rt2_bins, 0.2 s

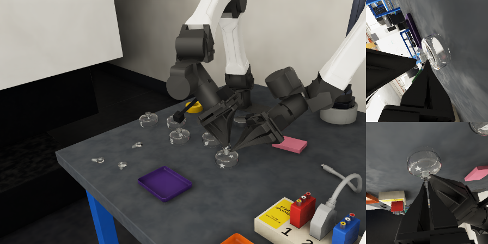R 390 -140 881, -10 60 -80, -98 -18 -1, 5. L 374 -123 859, 87 -34 -37, -12 58 -81, 0. Camera 1016 306 1306, -66 -61 -43, -64 76 -9

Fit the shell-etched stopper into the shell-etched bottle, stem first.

0 129 127 128 128 128 126 249 129 127 128 128 128 128 255
